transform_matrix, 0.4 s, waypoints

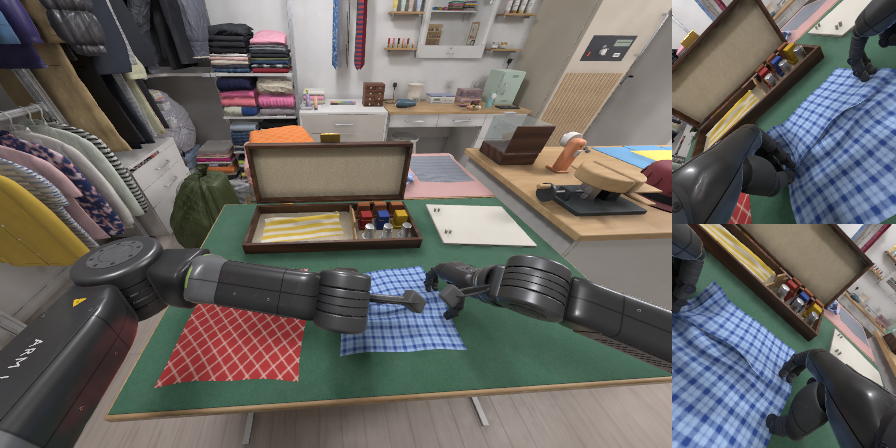R 437 -259 815, 0 0 -100, 99 10 0, 54, tips 15 12 124, 24 81 125, 6 81 125, -10 40 66, -21 39 60. L 432 -51 816, 0 0 -100, -99 11 0, 0, tips 15 -39 125, 23 -51 126, 2 -47 125, -10 -43 56, -22 -42 51. Base. Head -3 30. Camera 168 -6 1270, 77 -4 -64, -5 -100 1
right matrix: -0.105 0.994 -0.001 0.437 0.994 0.105 0.005 -0.259 0.005 0.000 -1.000 0.815; gripper: 0.054; thumb: 0.015 0.012 0.124; index: 0.024 0.081 0.125; middle: 0.006 0.081 0.125; ring: -0.010 0.040 0.066; little: -0.021 0.039 0.060
left matrix: -0.107 -0.994 0.004 0.432 -0.994 0.107 0.001 -0.051 -0.002 -0.004 -1.000 0.816; gripper: 0.000; thumb: 0.015 -0.039 0.125; index: 0.023 -0.051 0.126; middle: 0.002 -0.047 0.125; ring: -0.010 -0.043 0.056; little: -0.022 -0.042 0.051
base: 0.000 0.000 0.000
head: -0.051 0.524

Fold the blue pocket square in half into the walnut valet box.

right matrix: -0.104 0.995 -0.003 0.438 0.995 0.104 0.004 -0.259 0.004 -0.003 -1.000 0.814; gripper: 0.032; thumb: 0.015 0.017 0.124; index: 0.024 0.074 0.126; middle: 0.006 0.075 0.125; little: -0.022 0.039 0.060
left matrix: -0.107 -0.994 0.004 0.432 -0.994 0.107 0.002 -0.051 -0.002 -0.004 -1.000 0.816; thumb: 0.017 -0.062 0.115; index: 0.021 -0.041 0.121; middle: 0.005 -0.038 0.119; little: -0.021 -0.042 0.051
